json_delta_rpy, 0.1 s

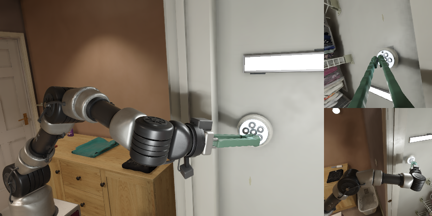R 87 -773 1412, 75 -63 -21, 64 77 0, 0. Camera -470 -802 1609, 89 41 -20, 40 -91 -7

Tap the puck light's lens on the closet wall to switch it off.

{"arm": {"position": {"x": 3.6, "y": -0.6, "z": 1.0}}}
